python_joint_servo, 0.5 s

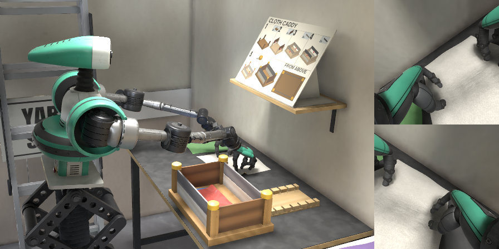R joints 82 -1 -88 32 -123 45 -132, 716 -2 816, 1 11 -99, 100 -2 1, 32, tips 15 21 125, 24 51 126, 6 84 126, -10 40 66, -22 39 60. L joints 80 25 -86 51 64 -42 36, 717 164 815, 1 -11 -99, -100 1 -2, 41, tips 15 -12 124, 24 -55 126, 6 -81 125, -10 -40 66, -22 -39 59. Torso joints 242. Base. Camera -215 -1569 1660, 37 87 -34, 92 -38 2
right.servo_j([1.422, -0.014, -1.540, 0.552, -2.141, 0.780, -2.305])
right.gripper.move(0.032)
right.move_thumb(0.015, 0.021, 0.125)
right.move_index(0.024, 0.051, 0.126)
right.move_middle(0.006, 0.084, 0.126)
right.move_ring(-0.010, 0.040, 0.066)
right.move_little(-0.022, 0.039, 0.060)
left.servo_j([1.400, 0.434, -1.503, 0.886, 1.110, -0.733, 0.634])
left.gripper.move(0.041)
left.move_thumb(0.015, -0.012, 0.124)
left.move_index(0.024, -0.055, 0.126)
left.move_middle(0.006, -0.081, 0.125)
left.move_ring(-0.010, -0.040, 0.066)
left.move_little(-0.022, -0.039, 0.059)
torso.move(0.242)
base.move(0.000, 0.000, 0.000)

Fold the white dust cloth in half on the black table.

right.servo_j([1.417, -0.024, -1.537, 0.531, -2.133, 0.774, -2.319])
right.gripper.move(0.000)
right.move_thumb(0.020, 0.065, 0.108)
right.move_index(0.018, 0.031, 0.116)
right.move_middle(0.006, 0.061, 0.120)
right.move_ring(-0.010, 0.040, 0.062)
right.move_little(-0.020, 0.039, 0.056)
left.servo_j([1.396, 0.426, -1.502, 0.871, 1.122, -0.736, 0.621])
left.gripper.move(0.011)
left.move_thumb(0.017, -0.038, 0.120)
left.move_index(0.021, -0.040, 0.121)
left.move_middle(0.006, -0.069, 0.123)
left.move_ring(-0.010, -0.040, 0.064)
left.move_little(-0.021, -0.039, 0.057)
